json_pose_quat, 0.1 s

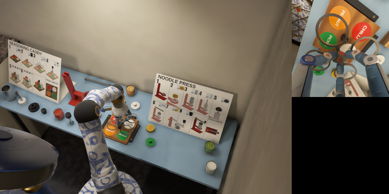R 521 64 869, 1 0 -100, 96 -27 1, 23, tips 0 -19 146, 18 10 147, -18 10 146. Base. Camera -314 -253 2195, 60 13 -79, 14 -99 -5
{"arm": {"position": [0.521, 0.064, 0.869], "rotation": [0.003, 0.796, 0.605, 0.001], "gripper": 0.023, "thumb": [0.000, -0.019, 0.146], "index": [0.018, 0.010, 0.147], "middle": [-0.018, 0.010, 0.146]}, "base": [0.000, 0.000, 0.000]}

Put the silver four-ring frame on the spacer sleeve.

{"arm": {"position": [0.529, 0.089, 0.861], "rotation": [0.003, 0.796, 0.605, 0.004], "gripper": 0.009, "thumb": [0.000, -0.012, 0.144], "index": [0.006, 0.004, 0.142], "middle": [-0.007, 0.005, 0.141]}}
